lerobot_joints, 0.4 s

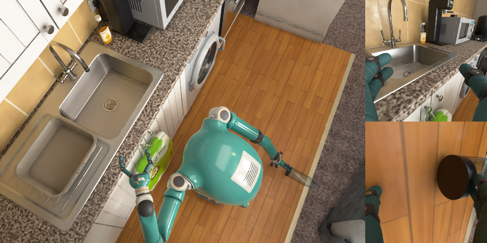R joints -8 12 -26 26 -144 -6 -13, -393 -328 57, -45 -4 -89, -89 -6 45, 126, tips 0 -75 146, 12 75 146, -12 74 146. L joints 144 131 -20 113 -35 57 -82, 362 253 1057, 67 -74 0, -74 -67 0, 99, tips 0 59 146, 12 -58 146, -12 -58 147. Torso joints 15. Camera -32 446 2315, 20 -32 -93, -89 -45 -4
{"right_j1.pos": -8.1, "right_j2.pos": 12.4, "right_j3.pos": -26.1, "right_j4.pos": 25.7, "right_j5.pos": -143.8, "right_j6.pos": -6.0, "right_j7.pos": -12.8, "right_grip.pos": 100, "right_thumb_x.pos": 0.0, "right_thumb_y.pos": -75.4, "right_thumb_z.pos": 145.7, "right_index_x.pos": 11.5, "right_index_y.pos": 74.6, "right_index_z.pos": 146.0, "right_middle_x.pos": -11.5, "right_middle_y.pos": 74.3, "right_middle_z.pos": 146.3, "left_j1.pos": 143.7, "left_j2.pos": 130.6, "left_j3.pos": -20.3, "left_j4.pos": 112.7, "left_j5.pos": -35.2, "left_j6.pos": 57.3, "left_j7.pos": -82.2, "left_grip.pos": 79, "left_thumb_x.pos": 0.0, "left_thumb_y.pos": 58.6, "left_thumb_z.pos": 145.7, "left_index_x.pos": 11.5, "left_index_y.pos": -57.6, "left_index_z.pos": 146.3, "left_middle_x.pos": -11.5, "left_middle_y.pos": -57.7, "left_middle_z.pos": 146.9, "t1.pos": 15.2}

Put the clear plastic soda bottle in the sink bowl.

{"right_j1.pos": -13.0, "right_j2.pos": 11.7, "right_j3.pos": -16.2, "right_j4.pos": 36.2, "right_j5.pos": -145.7, "right_j6.pos": -1.8, "right_j7.pos": -21.2, "right_grip.pos": 94, "right_thumb_x.pos": 0.0, "right_thumb_y.pos": -75.4, "right_thumb_z.pos": 145.7, "right_index_x.pos": 11.5, "right_index_y.pos": 67.5, "right_index_z.pos": 149.1, "right_middle_x.pos": -11.5, "right_middle_y.pos": 69.5, "right_middle_z.pos": 148.0, "left_j1.pos": 143.6, "left_j2.pos": 130.6, "left_j3.pos": -20.1, "left_j4.pos": 112.7, "left_j5.pos": -35.2, "left_j6.pos": 57.3, "left_j7.pos": -82.1, "left_grip.pos": 79, "left_thumb_x.pos": 0.0, "left_thumb_y.pos": 58.7, "left_thumb_z.pos": 145.6, "left_index_x.pos": 11.5, "left_index_y.pos": -57.9, "left_index_z.pos": 146.3, "left_middle_x.pos": -11.5, "left_middle_y.pos": -58.0, "left_middle_z.pos": 146.8, "t1.pos": 15.1}
